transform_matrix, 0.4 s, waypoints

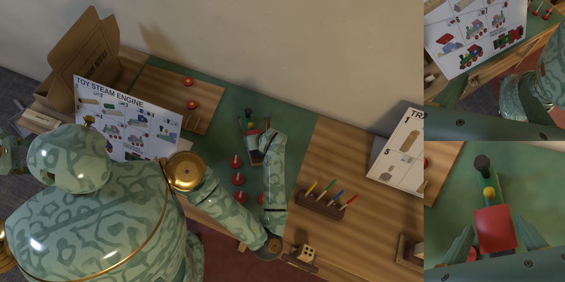R 205 -543 99, 53 -11 -84, -21 -98 0, 69. L 369 143 218, -5 -71 -70, -100 7 0, 84. Base. Camera -233 -185 1131, 42 -18 -89, -40 -91 -1
right matrix: 0.820 -0.211 0.531 0.205 -0.178 -0.977 -0.113 -0.543 0.543 -0.002 -0.840 0.099; gripper: 0.069
left matrix: -0.054 -0.997 -0.048 0.369 -0.701 0.072 -0.710 0.143 0.711 -0.005 -0.703 0.218; gripper: 0.084
base: 0.000 0.000 0.000

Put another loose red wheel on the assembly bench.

right matrix: 0.822 -0.190 0.537 0.211 -0.162 -0.982 -0.101 -0.540 0.547 -0.004 -0.837 0.125
left matrix: -0.053 -0.997 -0.048 0.369 -0.701 0.072 -0.710 0.143 0.711 -0.004 -0.703 0.218
